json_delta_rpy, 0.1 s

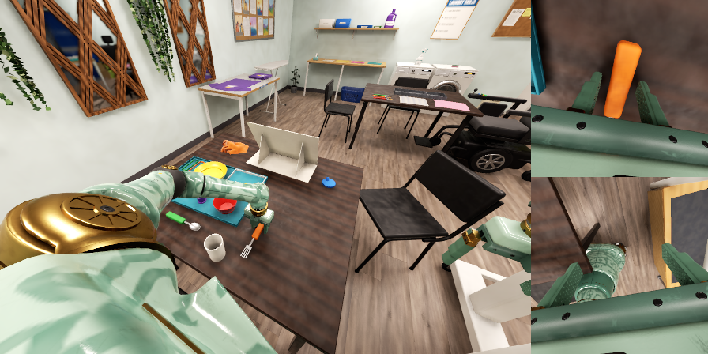R 520 -163 310, -1 0 -100, 25 -97 0, 110. L 423 378 17, 1 0 -100, 29 -96 0, 48. Base. Head 43 40. Camera 116 58 677, 56 52 -64, 68 -73 0

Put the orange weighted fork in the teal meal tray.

{"left": {"position": {"x": -0.2, "y": 0.4, "z": -0.3}, "grip": 0.07}}
